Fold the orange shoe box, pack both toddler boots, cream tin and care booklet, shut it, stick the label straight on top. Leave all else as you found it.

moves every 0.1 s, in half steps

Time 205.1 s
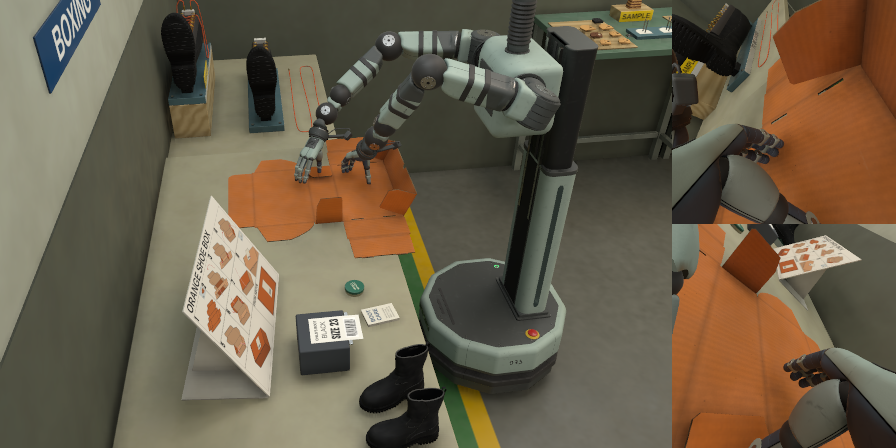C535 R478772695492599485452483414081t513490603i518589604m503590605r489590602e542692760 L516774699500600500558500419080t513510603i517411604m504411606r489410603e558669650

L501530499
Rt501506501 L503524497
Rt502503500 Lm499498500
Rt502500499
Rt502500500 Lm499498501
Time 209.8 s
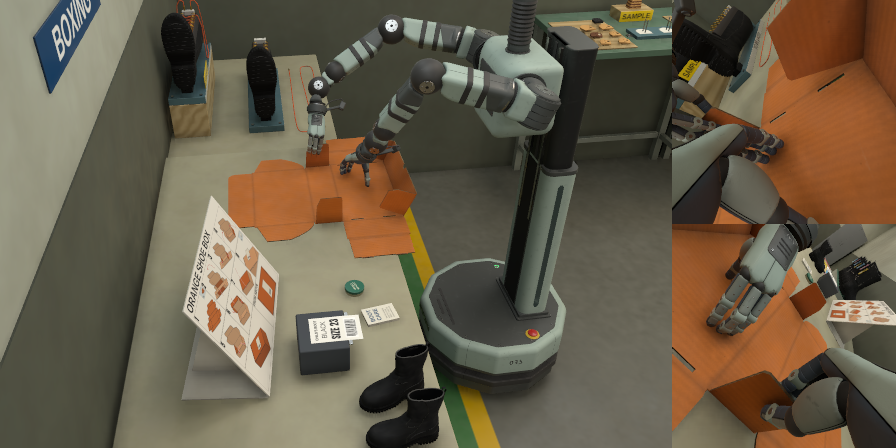C535 R482762718486599498502498400001t513530605i518543606m504544606r489545603e544681767 L514776700498600502559503419080t513510603i517411604m503407605r489410603e557671650

Rt501508497i499494498m500499499r500497499
Rt502516493i499490496m500498497r501496498 Lm502518503
Rt502521491i499489495m500496497r501495498 Lt498495501
Rr501495498 Lm501518503
Ri497489495m500496499
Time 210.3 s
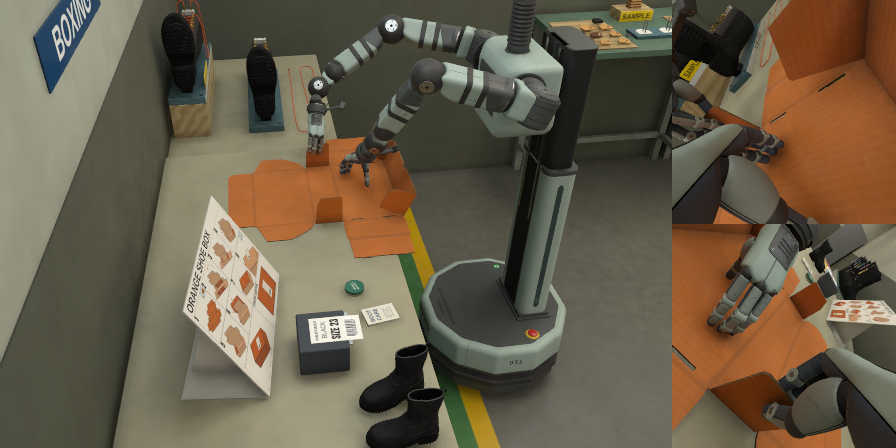C535 R482763718486599498502498400000t513530604i521539605m503543604r489544603e544681767 L514776700498600502559503419080t513510603i517411604m503409605r489410603e557671650

Rt502520492 Lm501519503
Lm502519502
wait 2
Lt499496501m501519502
hold
R511494498e505496511 Lm501516502
R524486496500500503500t503519493i496489495
R534484498498500504500 Lm501512502
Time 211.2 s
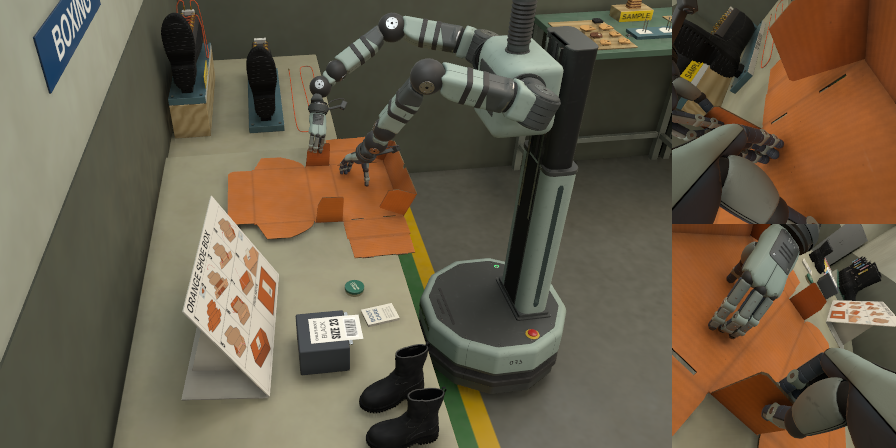C535 R484762718485599498502498400000t512530604i520540605m503543604r489543603e545679769 L514776700497600503559504419080t512509603i517411604m504415606r489410603e557671650

R537484498 Lm501511502
R538484497500500503500i499490496m501498499 Lt500497501m500509502
R538486497500500503500t505519493 Lm500507502
R540488498498500504500t506519493i501491496 Lm499504502
R540492501498500504500 Lt501497500m499502502
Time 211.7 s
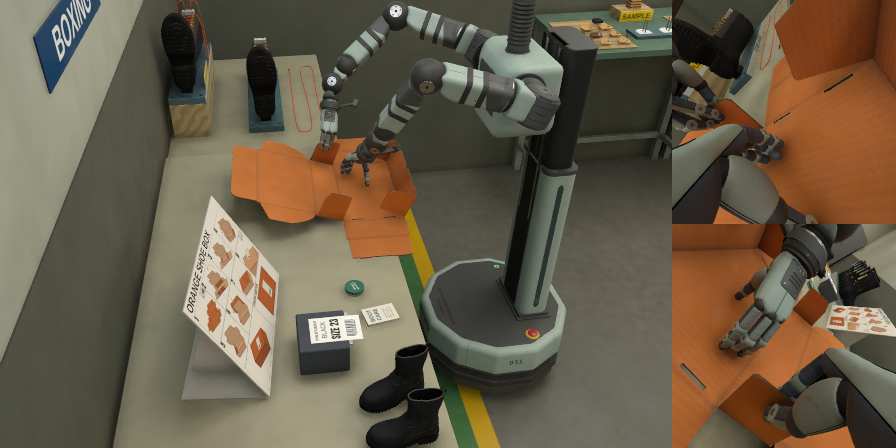C535 R492760719482598498502498400000t510530605i514540605m504542604r490543602e548672775 L515776700498600503558504419080t512508603i517411604m506419605r489410603e557671650

R541496503498500504500 Lt501498500i500501501m498500502
R542502504498500504500 Lm498498502
R542508504500500506500 Lt501498500i500500501m498496502
R541512505500500506500 Lm497495502
R539518504500500506500 L505522490t502498501m497493502
